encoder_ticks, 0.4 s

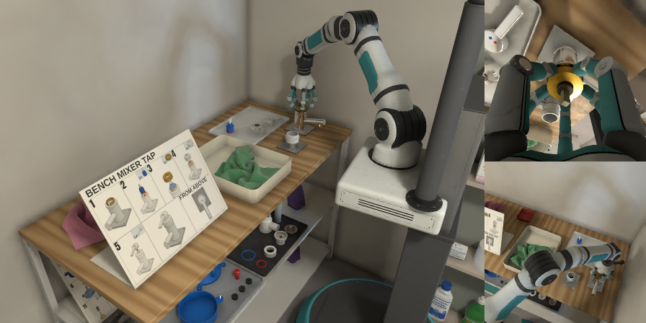R joints 42 45 75 0 59 165, 539 -436 120, 0 0 -100, -89 46 0, 47, tips 0 -31 146, 29 -10 146, 19 25 146, -19 26 146, -30 -10 146. Torso joints 680. Base. Camera -78 1150 871, 43 -73 -53, -87 -50 -1
2528,2565,2905,2045,2721,3925,47,0,-31,146,29,-10,146,19,25,146,-19,26,146,-30,-10,146,680,0,0,2048

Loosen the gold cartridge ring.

2529,2565,2905,2046,2721,3924,29,0,-1,127,-10,4,116,-6,-8,117,7,-9,116,11,4,116,680,0,0,2048
